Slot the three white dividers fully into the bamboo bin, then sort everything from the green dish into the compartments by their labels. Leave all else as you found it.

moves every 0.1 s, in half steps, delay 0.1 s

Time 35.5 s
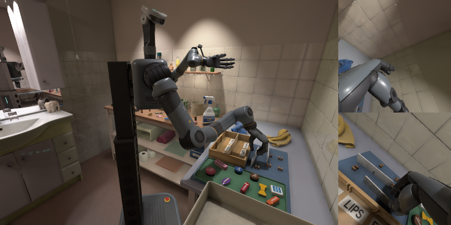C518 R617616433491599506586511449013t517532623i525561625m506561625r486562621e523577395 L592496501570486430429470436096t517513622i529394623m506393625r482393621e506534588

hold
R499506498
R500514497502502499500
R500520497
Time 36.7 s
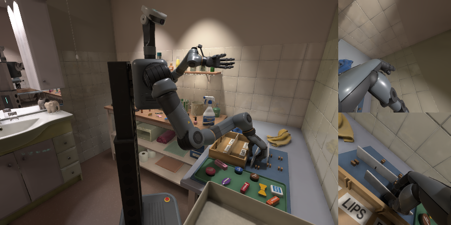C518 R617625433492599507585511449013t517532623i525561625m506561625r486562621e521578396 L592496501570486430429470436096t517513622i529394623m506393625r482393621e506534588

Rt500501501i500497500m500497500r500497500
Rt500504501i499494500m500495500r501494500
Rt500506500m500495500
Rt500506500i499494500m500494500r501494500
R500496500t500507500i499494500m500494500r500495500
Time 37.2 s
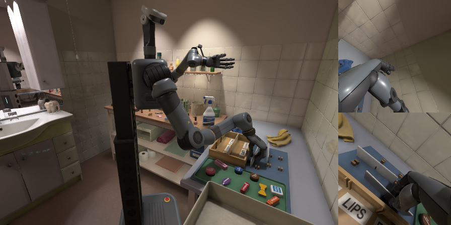C518 R617625433492599507585511449003t516536624i524556625m506556625r487556621e521578396 L592496501570486430429470436096t517513622i529394623m506393625r482393621e506534588

R500480500t501507498i500495498m500498499r501494500
R500462500t503521491i499488494m500496497
R500450500t505533483i499482490m500492495
R498448501t505535480i498479489m500491494r500494497e511490492
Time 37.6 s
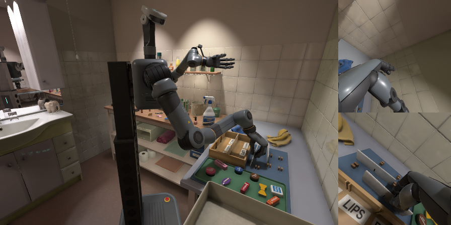C518 R617618433492599507585511449000t517540623i524555625m506554624r487552622e522577395 L592496501570486430429470436096t517513622i529394623m506393625r482393621e506534588

R500450500500496500500t505534481i498477489m500490494r501492496
R500452500500492500500t505534482m500490495
R500454500499480498500
R498454501499470496500r500494497
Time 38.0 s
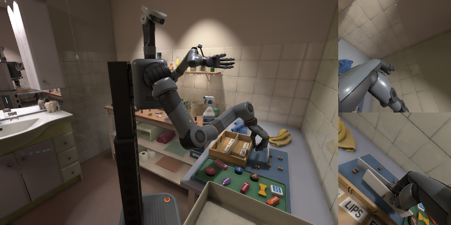C518 R617609433492599507587510452000t516540623i524555625m506553624r487550621e523576394 L592496501570486430429470436096t517513622i529394623m506393625r482393621e506534588

R497460502502466496500
R498466504502464496500
R498472511500464497500
R499478518500464497500
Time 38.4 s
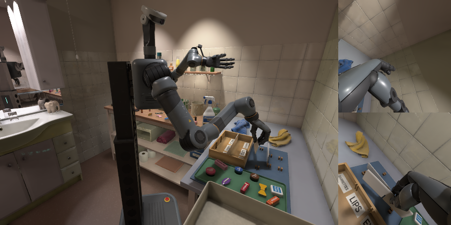C518 R617601433494600505597507477000t516540623i524555625m506553624r487550621e523574388 L592496501570486430429470436096t517513622i529394623m506393625r482393621e506534588

R496482525501464494500
R495484534501462494500
R493486540502464496500
R493488548502464496500
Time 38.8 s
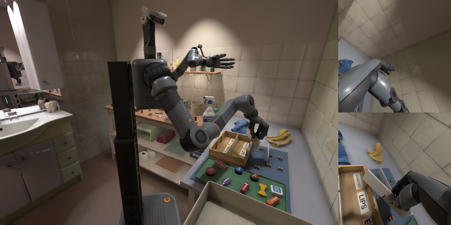C518 R616597441496600504600504507000t516540623i524555625m506553624r487550621e523572385 L592496501570486430429470436096t517513622i529394623m506393625r482393621e506534588

R492494553502464496500
R493496558502464496500
R492498556502464496500
R493498550502464496500
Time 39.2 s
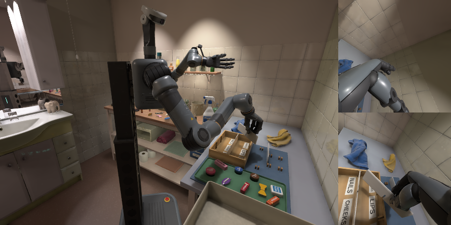C518 R614596452498600504594501534000t516540623i524555625m506553624r487550621e526571385 L592496501570486430429470436096t517513622i529394623m506393625r482393621e506534588

R493498548502464496500
R493500548501464494500
R492502546501462494500
R492506543502462496500t506534482m500492496
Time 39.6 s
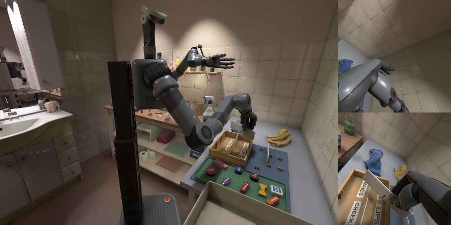C518 R613596462500600504583497555000t516540623i524555625m506553624r487550621e528570386 L592496501570486430429470436096t517513622i529394623m506393625r482393621e506534588

R495512536502464496500
R496518531500464497500
R497524522500466497500
R499524516502466496500
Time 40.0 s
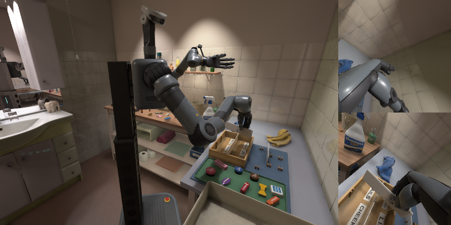C518 R611599469502600505565495576000t517540623i524555625m506553624r487550621e531568387 L592496501570486430429470436096t517513622i529394623m506393625r482393621e506534588

R499526508502470496500
R499524506500476497500
R500516503500484497500
R500510500502488499500
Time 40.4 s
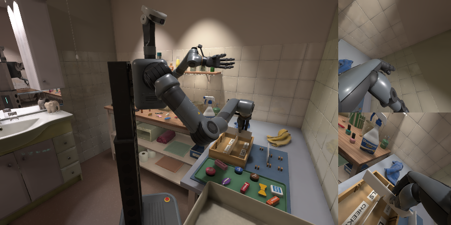C518 R611604471503600506548493587000t517540623i524555625m506553624r487550621e533566387 L592496501570486430429470436096t517513622i529394623m506393625r482393621e506534588

R499506498
hold
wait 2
R498500501
hold
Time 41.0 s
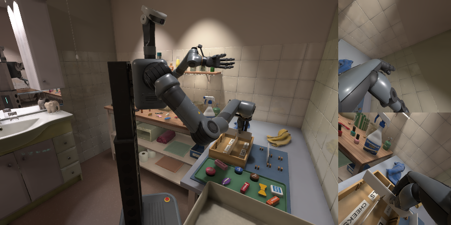C518 R611605471503600507545492589000t517540623i524555625m506553624r487550621e534566387 L592496501570486430429470436096t517513622i529394623m506393625r482393621e506534588

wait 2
R500502500i498476488
R500506500
R500510500499500498500
R500512500
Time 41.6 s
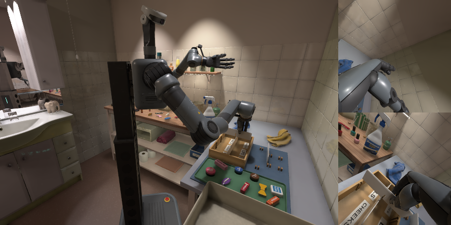C518 R611606471503600507545492589000t517540623i524555625m506553624r487550621e534566387 L592496501570486430429470436096t517513622i529394623m506393625r482393621e506534588

R500510500
R500510500499498498500
R500510500
R500510500500500500500
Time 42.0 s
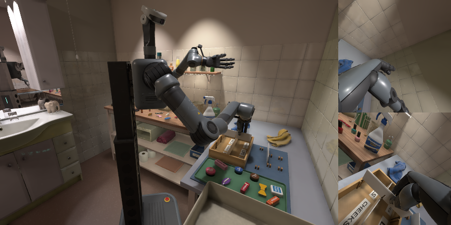C518 R611609471504600506544493589000t517540623i524555625m506553624r487550621e533566387 L592496501570486430429470436096t517513622i529394623m506393625r482393621e506534588

R499510498
R499510498
R500510500
R500510500
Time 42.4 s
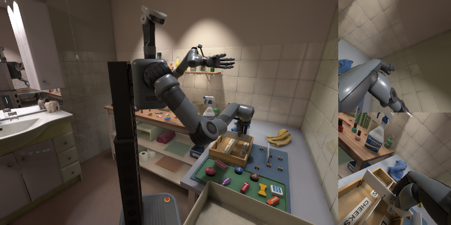C518 R611611471504600506545493589000t517540623i524555625m506553624r487550621e533567388 L592496501570486430429470436096t517513622i529394623m506393625r482393621e506534588

R500510500t505533483m500493497r500493497
R500514500
R500516500
R498518501
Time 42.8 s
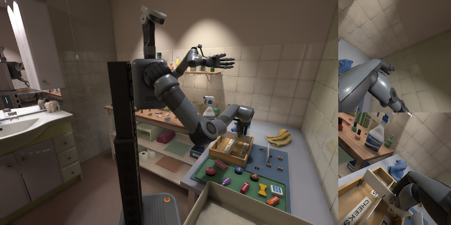C518 R612613471505600506545492589000t517540623i524555625m506553624r487550621e532567388 L592496501570486430429470436096t517513622i529394623m506393625r482393621e506534588

R498520501
R498520501
R498520501
R498518501
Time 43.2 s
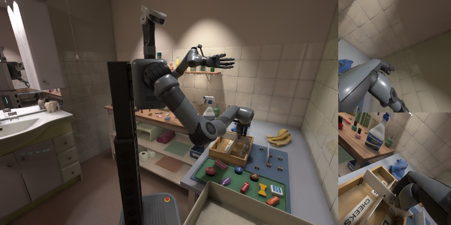C518 R611615471504600506545492589000t517540623i524555625m506553624r487550621e532568389 L592496501570486430429470436096t517513622i529394623m506393625r482393621e506534588

R499518498
R499518498
R499520498
R499520498
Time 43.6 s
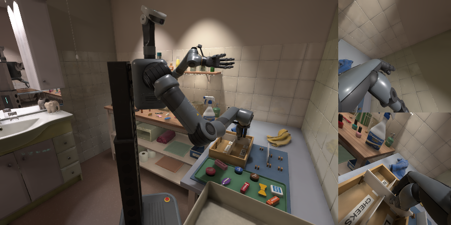C518 R611617471505600506545492589000t517540623i524555625m506553624r487550621e532568389 L592496501570486430429470436096t517513622i529394623m506393625r482393621e506534588

R499520498
R500520500
R499520498
R499522498
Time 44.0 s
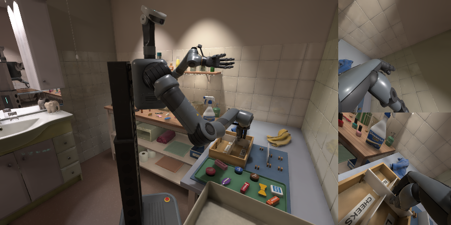C518 R612619471505600507545492589000t517540623i524555625m506553624r487550621e532569390 L592496501570486430429470436096t517513622i529394623m506393625r482393621e506534588

R500524500
R500524500r501492496
R499522498
R499522498
